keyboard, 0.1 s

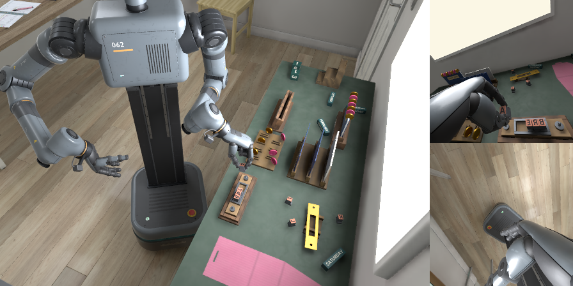R -320 908 709, 89 39 25, -43 89 13, 96, tips 17 -13 122, 29 106 123, 6 107 125, -18 107 121. L 111 867 689, 11 95 -28, -99 11 -2, 3, tips 17 -32 123, 25 -59 125, 6 -45 63, -14 -42 56. Base. Camera 1009, 1 74 67, 100 -2 0

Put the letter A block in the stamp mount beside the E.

L> d2 f13 s6 i4 j3 x3
